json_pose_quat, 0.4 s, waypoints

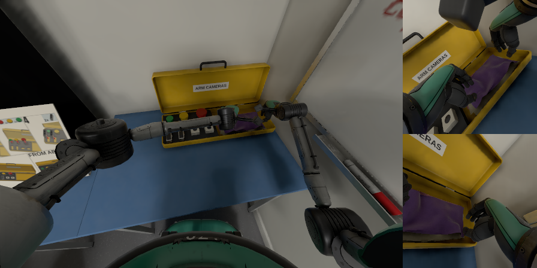R 603 -311 844, 21 -3 -98, 96 -17 21, 21, tips 15 29 124, 21 65 125, 4 65 125, -12 65 122, -28 68 109. L 568 -153 843, 21 -19 -96, -94 22 -25, 22, tips 15 -29 124, 21 -65 125, 4 -65 125, -13 -65 122, -27 -68 109. Base. Head 0 46. Camera 123 0 1315, 62 0 -78, 0 -100 0
{"right": {"position": [0.603, -0.311, 0.844], "rotation": [0.080, 0.761, 0.640, 0.072], "gripper": 0.021, "thumb": [0.015, 0.029, 0.124], "index": [0.021, 0.065, 0.125], "middle": [0.004, 0.065, 0.125], "ring": [-0.012, 0.065, 0.122], "little": [-0.028, 0.068, 0.109]}, "left": {"position": [0.568, -0.153, 0.843], "rotation": [0.024, -0.609, 0.781, -0.139], "gripper": 0.022, "thumb": [0.015, -0.029, 0.124], "index": [0.021, -0.065, 0.125], "middle": [0.004, -0.065, 0.125], "ring": [-0.013, -0.065, 0.122], "little": [-0.027, -0.068, 0.109]}, "base": [0.000, 0.000, 0.000], "head": [0.000, 0.802]}

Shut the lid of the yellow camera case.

{"right": {"position": [0.605, -0.298, 0.898], "rotation": [0.041, 0.764, 0.643, 0.039], "gripper": 0.022, "ring": [-0.012, 0.065, 0.121]}, "left": {"position": [0.571, -0.126, 0.891], "rotation": [0.024, -0.590, 0.802, -0.091], "index": [0.020, -0.065, 0.125], "middle": [0.004, -0.066, 0.125]}}
